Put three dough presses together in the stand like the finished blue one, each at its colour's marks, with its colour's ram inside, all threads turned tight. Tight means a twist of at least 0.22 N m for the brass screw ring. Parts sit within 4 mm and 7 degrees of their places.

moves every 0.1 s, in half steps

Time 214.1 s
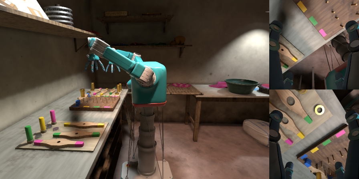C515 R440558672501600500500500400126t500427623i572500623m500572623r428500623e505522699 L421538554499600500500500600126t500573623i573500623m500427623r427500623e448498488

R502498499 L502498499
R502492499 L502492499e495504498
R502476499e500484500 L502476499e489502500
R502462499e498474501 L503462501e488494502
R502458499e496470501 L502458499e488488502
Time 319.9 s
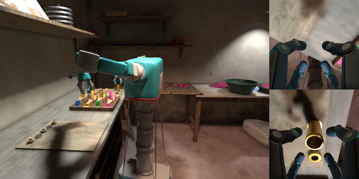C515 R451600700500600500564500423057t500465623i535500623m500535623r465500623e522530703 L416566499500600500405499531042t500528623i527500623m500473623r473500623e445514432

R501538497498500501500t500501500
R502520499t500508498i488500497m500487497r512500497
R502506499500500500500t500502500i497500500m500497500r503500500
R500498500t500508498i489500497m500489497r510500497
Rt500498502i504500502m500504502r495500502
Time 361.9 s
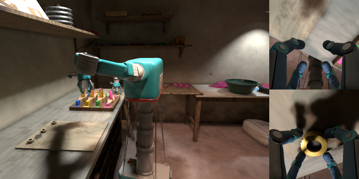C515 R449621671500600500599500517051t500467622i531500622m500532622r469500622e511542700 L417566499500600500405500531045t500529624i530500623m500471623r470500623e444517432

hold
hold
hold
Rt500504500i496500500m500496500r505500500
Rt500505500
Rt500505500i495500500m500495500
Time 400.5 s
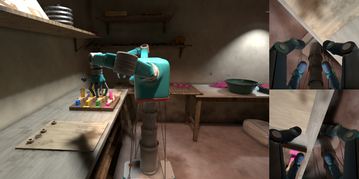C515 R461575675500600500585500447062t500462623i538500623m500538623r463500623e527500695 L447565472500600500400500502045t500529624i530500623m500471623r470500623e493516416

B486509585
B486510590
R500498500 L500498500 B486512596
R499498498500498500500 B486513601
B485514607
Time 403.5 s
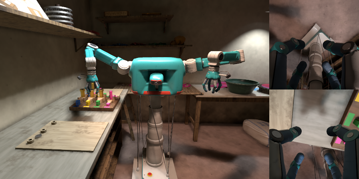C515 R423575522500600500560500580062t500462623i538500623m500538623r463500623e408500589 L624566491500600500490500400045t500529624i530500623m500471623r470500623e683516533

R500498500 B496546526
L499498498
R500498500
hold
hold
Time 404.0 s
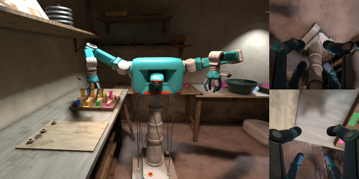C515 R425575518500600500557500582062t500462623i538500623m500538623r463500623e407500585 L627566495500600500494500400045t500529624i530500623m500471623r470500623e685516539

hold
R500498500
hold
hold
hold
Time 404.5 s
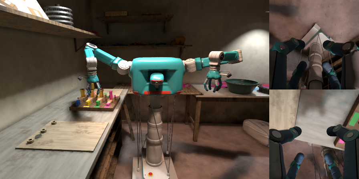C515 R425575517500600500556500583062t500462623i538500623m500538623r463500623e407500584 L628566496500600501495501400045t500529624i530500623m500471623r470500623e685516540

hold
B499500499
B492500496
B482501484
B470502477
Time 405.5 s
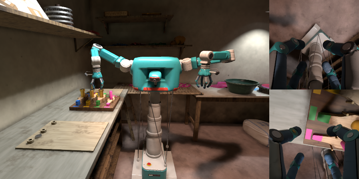C515 R423575562500600500563500577062t500462623i538500623m500538623r463500623e411500630 L623565523500600500486500401045t500529624i530500623m500471623r470500623e684516561

B447498467
B455498470
B466498474
B478498479
B490498483
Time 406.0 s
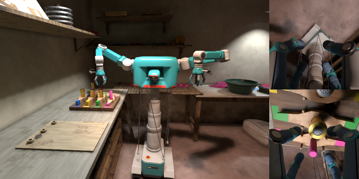C515 R422575593500600500569500573062t500462623i538500623m500538623r463500623e415499661 L619565540500600500479500402045t500529624i530500623m500471623r470500623e682516573

R500500494 L501500496 B497499482
L501500496 B497499473
L500498500 B494499460
R501496508 B492498447
R500496506 B491497436
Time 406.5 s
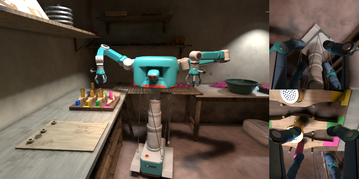C515 R420575610500600500576500565062t500462623i538500623m500538623r463500623e420500678 L609565535500600500469500405045t500529624i530500623m500471623r470500623e676516562

L497498497 B491496426
B490495421
R501498502 B490494424
B492492429
B494490437
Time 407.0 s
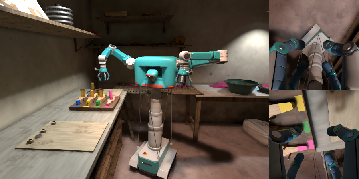C515 R420575645500600500589500546062t500462623i538500623m500538623r463500623e436499712 L587565529500600500448500415045t500529624i530500623m500471623r470500623e658516540

B496490452
R501496497 B498489469
L504498501
hold
R499498498 L503498501
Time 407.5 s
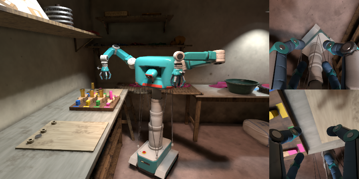C515 R421575658500600500593500538062t500462623i538500623m500538623r463500623e444499723 L578566527501600500440501420045t500529624i530500623m500471623r470500623e650516533

hold
hold
hold
hold
R486504520500496500500 B500500500
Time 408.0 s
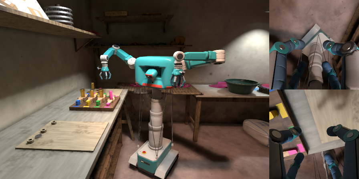C515 R421575658500600500593500538062t500462623i538500623m500538623r463500623e444500723 L578566527500600500440500420045t500529624i530500623m500471623r470500623e650516533

R469510545500492500500
R454516567500488500500
R442522577500484500500
R437524581500482500500
R437522581500482500500
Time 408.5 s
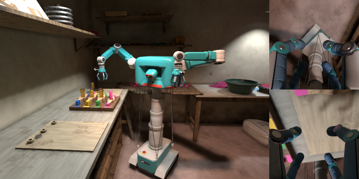C515 R408580675501600500587499548062t500462623i538500623m500538623r463500623e450496726 L578566528500600500440501420045t500529624i530500623m500471623r470500623e650516533

R438522583501482502500
R438522583499484503500
R438522583500484500500
R438524583500482500500 L503498501
R438524583500482500500
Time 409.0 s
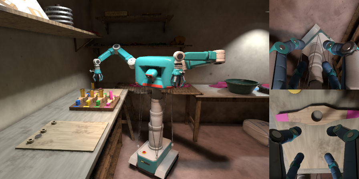C515 R391587698501600500579500562062t500462623i538500623m500538623r463500623e447499726 L578566527500600500440500420045t500529624i530500623m500471623r470500623e650516533

R438522583501482502500
R438524583501482502500
R436524584501482502500
R436522584500482500500
R439522581500484500500
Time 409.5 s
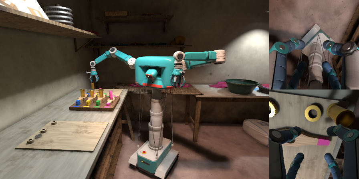C515 R373594722501600500567500574062t500462623i538500623m500538623r463500623e438509723 L578566528500600500440500420045t500529624i530500623m500471623r470500623e650516533

R449518567501486502500
R462512549501490502500
R480504528501494502500
hold
hold
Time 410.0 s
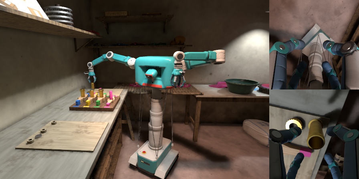C515 R365597733500600500561500579062t500462623i538500623m500538623r463500623e431518718 L578566528500600500440500420045t500529624i530500623m500471623r470500623e650516533

hold
R504514505t500504500i496500500m500496500r505500500
R507530508t500505500i495500500m500495500
R506536504t500505500i495500500m500495500
R503532501t500504499i495500499m500495499r505500499
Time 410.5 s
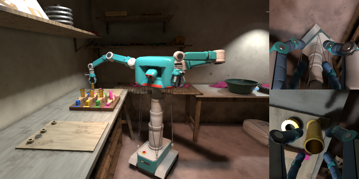C515 R366603733500600500561500579053t500467623i534500623m500534623r467500623e430520718 L578566528500600500440500420045t500529624i530500623m500471623r470500623e650516533

R501518502t500508498i489500497m500488497r512500497
Rt500501500i499500500m500499500r501500500
R501498504t500498501i502500501r497500501 L500498500
hold
Rt500504501i497500501m500497501r504500501
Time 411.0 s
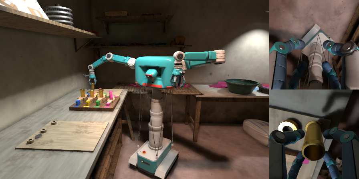C515 R366605734500600500561500579048t500469623i531500623m500530623r470500623e429522717 L578566528500600500440500420045t500529624i530500623m500471623r470500623e650516533

Rt500505500r505500500
Rt500506500i495500500m500495500r506500500
Rt500506500i494500500m500494500r506500500
Rt500505500i495500500m500495500
Rt500505498i493500497m500493497r508500497
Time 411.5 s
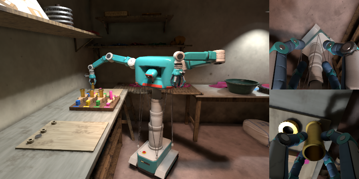C515 R366605734500600500561500579034t500476624i524500623m500524623r477500624e429522717 L578566527500600500440500420045t500529624i530500623m500471623r470500623e650516533

Rt500509495i486500493m500486493r514500493
Rt500509495i486500493
R500492500t500509496i486500494m500487495r513500494
R502472499t500512495i483500492m500484493r516500492
R506448494t500513494i481500491m500483492r518500491
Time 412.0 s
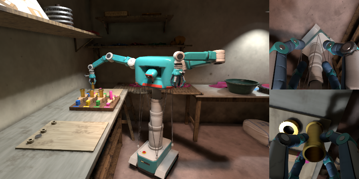C515 R366604734500600500561500579029t500478622i522500622m500521622r480500622e430520717 L578566527500600500440500420045t500529624i530500623m500471623r470500623e650516533

R517434471500492500500
R530432447500484500500i480500490m500481490r519500490
R543448428500480500500t500515492i478500488m500479488r522500488
R549468415500478500500t500517491i475500486m500476487r524500486e541460526
R549478411498476501500t500518490i474500485m500475486r525500485e533474522
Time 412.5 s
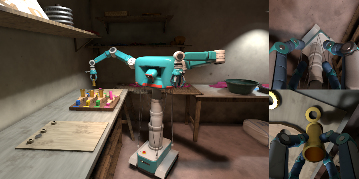C515 R374590718500600501549500587028t500479622i522500622m500520621r480500622e440506724 L578566527500600500440500420045t500529624i530500623m500471623r470500623e650516533

R549482411498474501500r526500485
R551482410500474500500t500518490i473500484m500475485
R551480410500476500500m500474485r526500484
R550480413499476498500
R550480413499476498500
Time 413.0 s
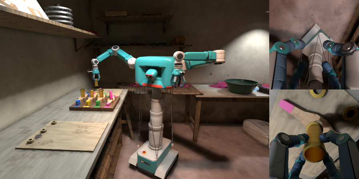C515 R388586693500600500527500596028t500479622i521500622m500520621r480500622e445502726 L578566527500600500440500420045t500529624i530500623m500471623r470500623e650516533

R550482413500476500500
R551482410500476500500
R549482411500476500500
R548480413500476500500
R550480413499476498500
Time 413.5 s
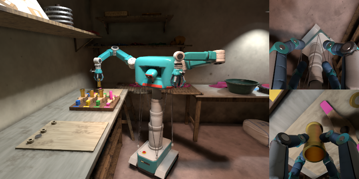C515 R402582668499600500504500600028t500479622i521500622m500520621r480500622e441503723 L578566527500600500440500420045t500529624i530500623m500471623r470500623e650516533

R552480412497476499500
R551482410498474501500
R549482411500474500500
R550480413500476500500
R550480413500476500500
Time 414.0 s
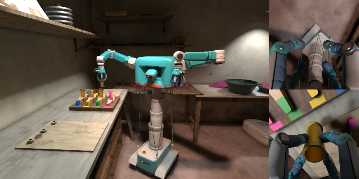C515 R416577643500600500480500598027t500479622i521500622m500520621r480500622e430512713 L578566527500600500440500420045t500529624i530500623m500471623r470500623e650516533

R550480413500476500500e453534427
R549482411500476500500e458528415
R549480411500476500500
R550482413500476500500
R550480413498474501500 L501496502
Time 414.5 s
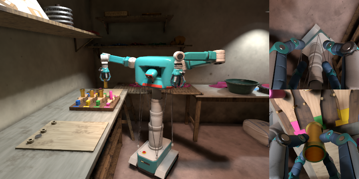C515 R429573618500600500458500591027t500479622i521500622m500520621r480500622e419521690 L578566527500600500440500420045t500529624i530500623m500471623r470500623e650516533

R550480413498476501500
R550480413500476500500
R549482415500476500500
R541484430500480500500
R530486452500486500500
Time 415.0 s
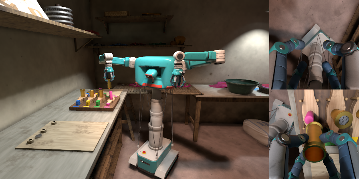C515 R442569595500600500439499579027t500479622i521500622m500520621r480500622e418525662 L578566527500600500440500420045t500529624i530500623m500471623r470500623e650516533

R515490476
R504496494497498499500
hold
Ri472499483m501474484r526499484
R503498501
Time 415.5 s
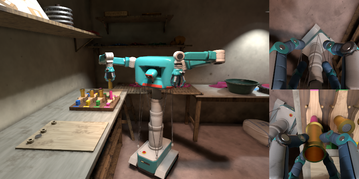C515 R444569591500600499436501577027t500479622i521500622m500520621r480500622e419525659 L578565527500600500440500420045t500529624i530500623m500471623r470500623e650516533

R503512501
R501526502
R501526502
R500518500
R502516499
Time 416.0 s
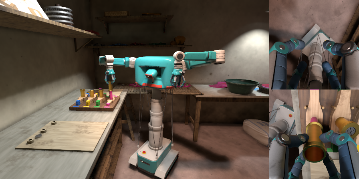C515 R444575591500600499436501577027t500479622i521500622m500520621r480500622e419528659 L578566527500600500440501420045t500529624i530500623m500471623r470500623e650516533

R501518502
R501528502
R501540502
R501548502
R501550502
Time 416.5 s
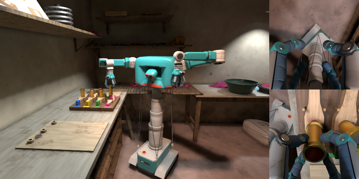C515 R444585591500600500436500577027t500479622i521500622m500520621r480500622e418533659 L578566527500600500440500420045t500529624i530500623m500471623r470500623e650516533

R501548502
R501546502
R500532500
R502516499
R503504501
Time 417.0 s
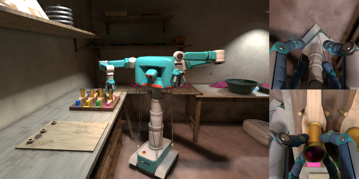C515 R444596591500600499436501577027t500479622i521500622m500520621r480500621e418539659 L578566527500600500440500420045t500529624i530500623m500471623r470500623e650516533

hold
hold
Rt500519490i472499483m501474484r527499484
R501500502t500514493i478499488m501479489r521499489
Rt500505498i492500497m500492497r508500497
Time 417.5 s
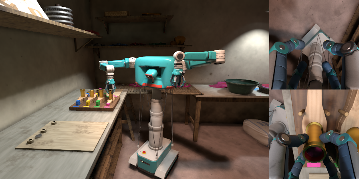C515 R444596591500600499436501577028t500479622i521500622m500520621r480500621e418539659 L578566527500600500440500420045t500529624i530500623m500471623r470500623e650516533

Rt500499500i501500500m500501500r499500500
Rt500498500i502500500m500502500r498500500
Rt500497500i503500500m500503500r497500500
Rt500496500i503500500m500504500r497500500
Rt500495501i505500501m500505501r494500501
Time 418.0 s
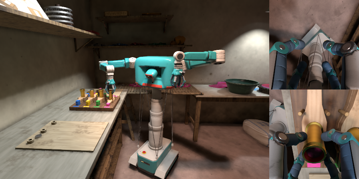C515 R444596591500600499436501577037t500474622i526500622m500525622r476500622e418539659 L578566527500600500440500420045t500529624i530500623m500471623r470500623e650516533

Rm500505501r494500501
Rt500497501m500504501r495500501
Rm500503501
R501492502i501500500
R499472503i501500500
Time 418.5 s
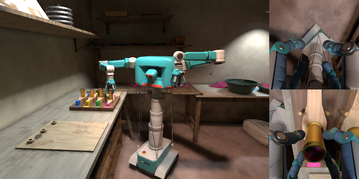C515 R444595592500600500436501577045t500470623i529500623m500529623r471500623e418539659 L578566527500600500440500420045t500529624i530500623m500471623r470500623e650516533

R496450508t500496500i505500500m500504500r496500500
R486436526t500490500i510500500m500510500r490500500e495460527
R473436550502500499500e493456551 Le500500500
R459466571e493470577
R451498583i503500500r497500500e496484592
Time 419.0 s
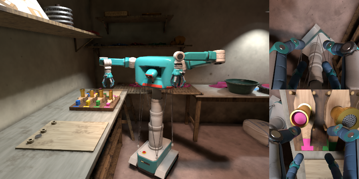C515 R436583604500600500436500577064t500461623i539500623m500539623r461500623e417530671 L578566527500600500440501420045t500529624i530500623m500471623r470500623e650516533

R447514586e503484599
R446520589e510482596
R448522588e517476591
R447518586
R450520587
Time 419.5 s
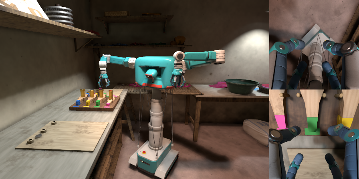C515 R422589627501600500436500577065t500461623i539500623m500539623r461500623e420524697 L578565528500600500440501420045t500529624i530500623m500471623r470500623e650516533

R450520587
R447520586
R447520586
R447520586
R447520586
